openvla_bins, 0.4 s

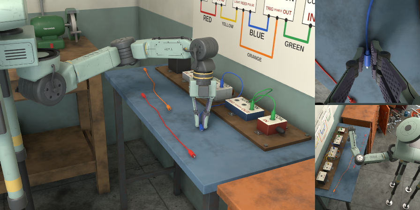R 147 55 1159, 0 95 31, 100 1 -2, 12. Base. Camera 542, -1 -91 -41

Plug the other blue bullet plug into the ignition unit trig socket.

128 123 126 128 128 128 0 128 128 128
